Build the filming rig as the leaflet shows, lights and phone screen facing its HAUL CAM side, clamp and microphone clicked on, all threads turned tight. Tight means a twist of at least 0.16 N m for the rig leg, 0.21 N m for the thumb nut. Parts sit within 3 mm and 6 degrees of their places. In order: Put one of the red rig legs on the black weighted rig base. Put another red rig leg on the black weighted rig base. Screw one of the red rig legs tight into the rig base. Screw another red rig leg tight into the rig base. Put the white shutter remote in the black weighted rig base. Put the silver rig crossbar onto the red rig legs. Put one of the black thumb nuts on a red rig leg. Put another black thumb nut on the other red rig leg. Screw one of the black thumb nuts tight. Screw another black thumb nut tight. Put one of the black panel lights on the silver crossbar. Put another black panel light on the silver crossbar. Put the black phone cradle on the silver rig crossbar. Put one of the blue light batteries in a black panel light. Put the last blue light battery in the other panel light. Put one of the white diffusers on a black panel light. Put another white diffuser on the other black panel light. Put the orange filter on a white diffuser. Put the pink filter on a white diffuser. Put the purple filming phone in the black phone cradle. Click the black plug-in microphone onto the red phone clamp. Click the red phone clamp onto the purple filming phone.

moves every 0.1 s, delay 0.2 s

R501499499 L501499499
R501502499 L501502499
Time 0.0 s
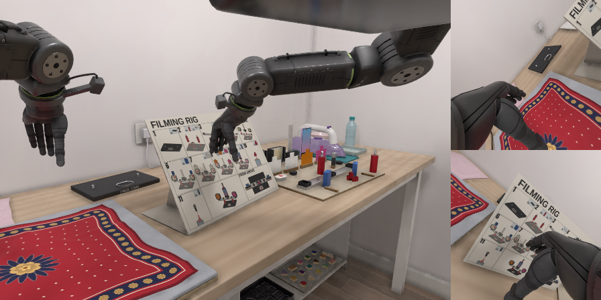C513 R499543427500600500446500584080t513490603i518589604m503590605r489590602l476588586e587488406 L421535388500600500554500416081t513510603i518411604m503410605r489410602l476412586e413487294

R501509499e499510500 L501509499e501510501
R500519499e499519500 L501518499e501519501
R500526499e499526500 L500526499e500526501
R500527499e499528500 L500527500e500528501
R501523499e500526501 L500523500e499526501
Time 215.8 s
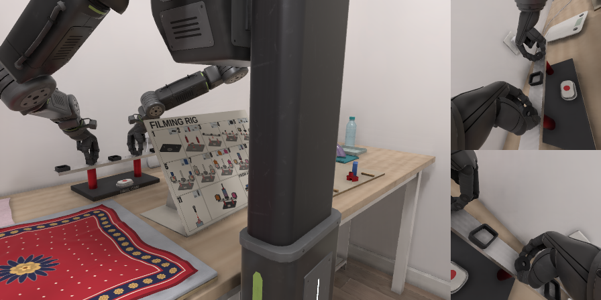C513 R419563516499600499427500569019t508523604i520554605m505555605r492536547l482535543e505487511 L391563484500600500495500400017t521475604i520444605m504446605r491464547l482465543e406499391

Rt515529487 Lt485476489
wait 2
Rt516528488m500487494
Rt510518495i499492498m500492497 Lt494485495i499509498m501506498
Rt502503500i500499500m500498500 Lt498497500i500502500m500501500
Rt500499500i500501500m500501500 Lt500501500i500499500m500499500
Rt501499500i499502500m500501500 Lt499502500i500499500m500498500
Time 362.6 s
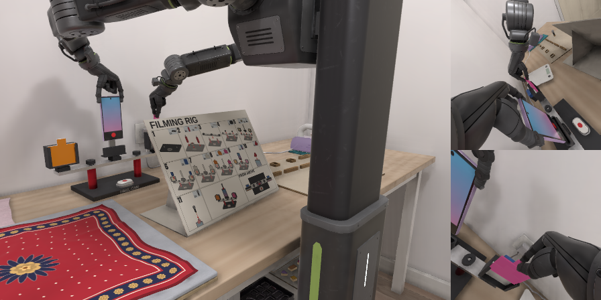C513 R435530530492599508429489570000t514534605i515544606m506537555r491535549l482535544e527470530 L405515500500600500436500423045t512500605i512422606m506462553r492464547l482465543e423465418

R502520499 L503513498499501500500
R502526499500499500500 L503516498
R501523500t501505499i500494498 L502514499
R501515500t501502499i500498499 L502511499
Rt500499500i500501500 L502509499
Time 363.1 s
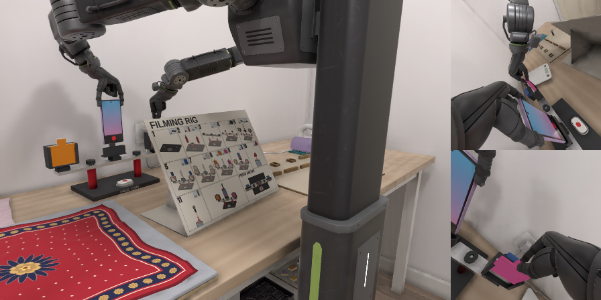C513 R435537530493599508429489570000t514534605i515544606m506537555r491535549l482535544e526474528 L405519499500600499436499424045t512500605i512422606m506462553r492464547l482465543e424467419

hold
Rt500498500i500502500 L502502499
Rt500498500i500502500
R502498500t500495500i499507500m500500501r500500501l500500501 L502499500
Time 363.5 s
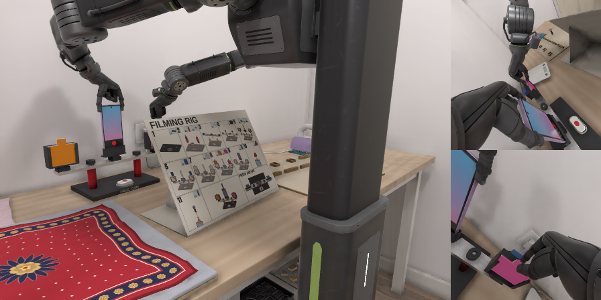C513 R435539530492599508429489569000t513532605i514546606m506537555r491535549l482535544e526475528 L405522499500600499436499424045t512500605i512422606m506462553r492464547l482465543e424468419

R502487500t500495500i499509500m500500504l500500502e499490503
R505474501500499500500i499508499m500500502r500500502l501498504
R519467504500497499500i499503500m500500502r500498503
R535468507500495499500i499499500m500500502r500498503
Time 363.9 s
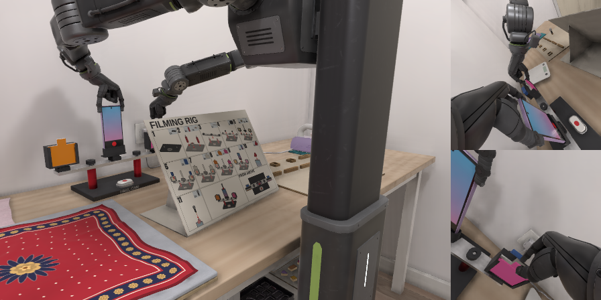C513 R435537530492599508429489569005t513527605i514553606m506537558r491535550l482534546e527472529 L405522499500600499436499424045t512500605i512422606m506462553r492464547l482465543e424468419

R551482512499494498500t499500500m500501503r500499504l500500502
R560496514499493498500m500500502r500500502e554490532
R565506515498492498500i500499500m500500502r500500502e557494528
R566511515498491497500e560495524
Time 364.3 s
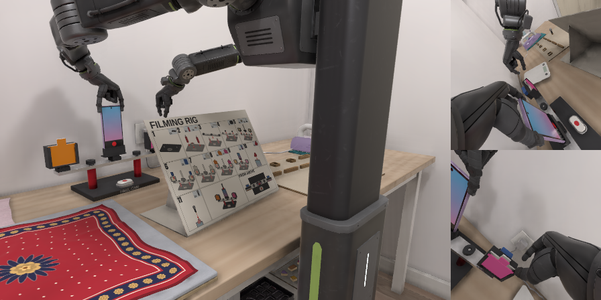C513 R446529532493599508425490566007t513526605i513553605m506537560r491533554l482533549e539467539 L405522499500600499436499424045t512500605i512422606m506462553r492464547l482465543e424468419

R566512515498491497500e560497519
R564512514498491497500e559498514
R555510512499493498500e552496510
R544508509499494498500
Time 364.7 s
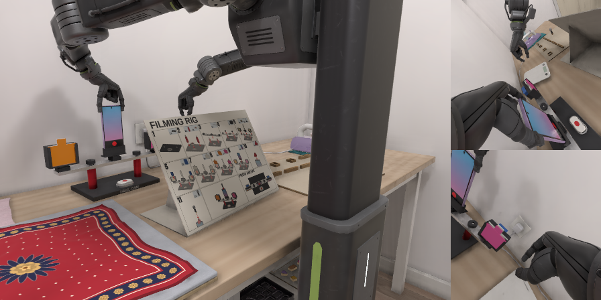C513 R467532537495600506419492558006t512526605i513553605m506537562r491533555l482533550e559466546 L405522499500600499436499424045t512500605i512422606m506462553r492464547l482465543e424468419

R528505505
R514503502499498499500
hold
hold
